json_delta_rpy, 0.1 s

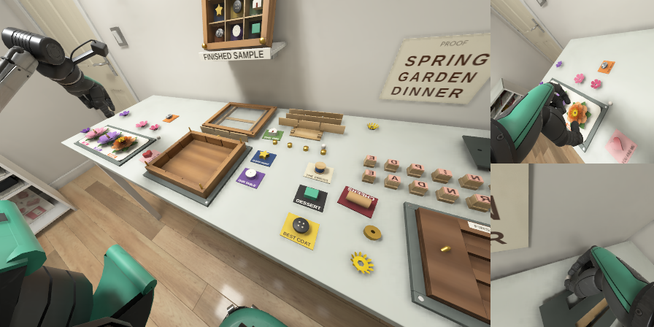R 803 -304 837, 15 14 -98, 69 -72 0, 1, tips 15 35 124, 16 58 126, 7 44 74, -10 40 66, -21 39 59. L 402 703 972, 1 -1 -100, -49 -87 1, 24, tips 16 -20 106, 16 -74 108, 6 -44 74, -10 -40 66, -21 -39 60. Base. Head 31 30. Camera 202 47 1164, 57 45 -69, 50 -86 -15

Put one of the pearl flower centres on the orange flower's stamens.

{"right": {"grip": 0.00, "little": {"little_x": 1.0, "little_y": 0.0, "little_z": -1.0}}}
